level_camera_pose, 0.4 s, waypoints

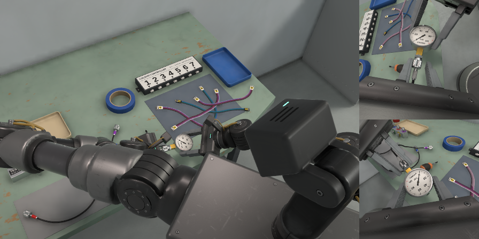R 79 1026 710, -81 55 18, 12 -15 98, 62. L 11 1026 680, 44 71 55, 35 43 -83, 31. Camera 1124, 5 78 62, 100 -6 0
R520757427419555518512485598062 L503757420544571555535543417031

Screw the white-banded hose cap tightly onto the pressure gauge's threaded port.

R520756427418555518512485598052 L503757420554579527541503409031
